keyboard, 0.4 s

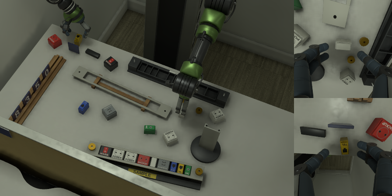R -256 1462 1284, 0 100 0, -97 0 26, 59, tips 0 -39 146, 12 38 147, -12 38 147. L 207 1462 926, 0 100 0, 34 0 94, 60, tips 0 40 145, 12 -38 147, -12 -38 147. Base. Camera 1543, 3 84 54, 100 -4 0

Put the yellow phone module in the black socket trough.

L> d1 f34 w2 k1 j1 x13 thumb 0 -4 0 index 0 3 0 middle 0 3 0
